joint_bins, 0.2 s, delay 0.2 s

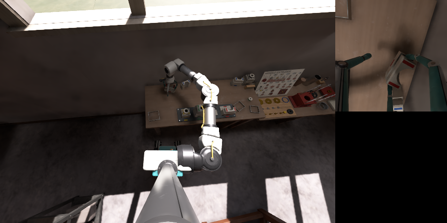R joints 90 14 -101 53 -84 81 -128, 660 -14 95, 0 0 -100, 98 -22 0, 114, tips 0 -74 199, 53 25 201, -52 25 201. Torso joints 402. Base. Camera 48 -3 1061, 36 1 -93, 1 -100 0

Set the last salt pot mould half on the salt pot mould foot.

136 149 129 147 129 133 165 145 128 128 128 128 128 128 128 128 128 128 128 128 128
